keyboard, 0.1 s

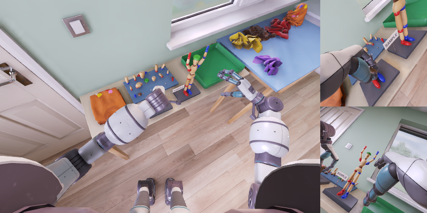R 357 606 468, -66 50 56, -38 -87 33, 119, tips 21 -14 152, 30 130 154, 6 130 154. L -1 712 421, -1 100 3, 8 3 -100, 5, tips 22 -45 152, 34 -71 154, 9 -70 154. Base. Camera 1507, 0 88 47, 100 0 0

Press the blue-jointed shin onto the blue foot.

L> f2 x5
